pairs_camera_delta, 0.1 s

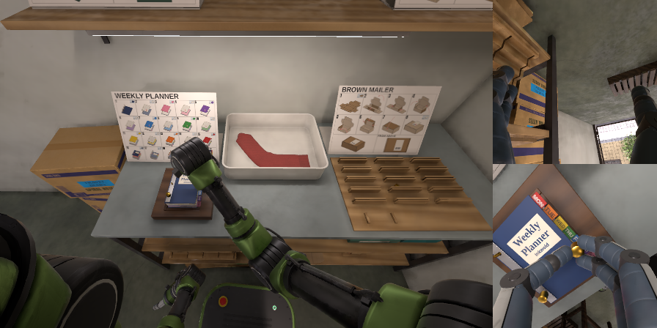R -175 59 706, 7 50 86, 81 48 -35, 3, tips 0 -11 144, 12 11 146, -12 8 146. L -351 572 899, -48 42 77, -52 57 -63, 126, tips 0 75 145, 12 -74 147, -12 -74 147. Base. Head 6 53. Camera 1522, 0 -61 -80

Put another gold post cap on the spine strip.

R: position x=-66 y=-8 z=+7 rotation rx=-4.3 ry=-5.1 rz=-5.2 grip=-3 thumb thumb_x=+0 thumb_y=+6 thumb_z=-2 index index_x=+0 index_y=-7 index_z=-3 middle middle_x=+0 middle_y=-4 middle_z=-2 | base forward=+0 left=+0 turn_left=+0.0 | head pan=-0.1 tilt=+0.0
